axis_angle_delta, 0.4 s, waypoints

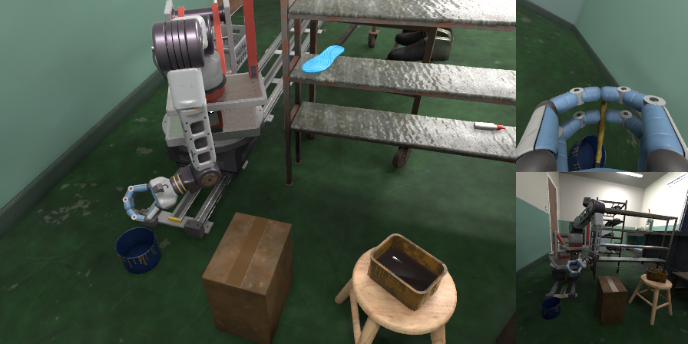R 744 -238 428, 21 -94 -27, -72 -34 61, 0, tips 19 -8 130, 18 5 130, -18 11 131, -18 -10 131. Base. Camera 1564 101 1228, -75 4 -66, 11 99 -7

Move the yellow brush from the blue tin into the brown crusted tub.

position: 5.7 11.7 8.4; rotation: 0.17 -0.28 0.94 20.2; thumb: 0.0 0.2 -0.1; index: 0.0 -0.2 -0.1; middle: 0.0 -0.3 -0.2; ring: 0.0 0.4 -0.2
base: 0.0 0.0 0.0
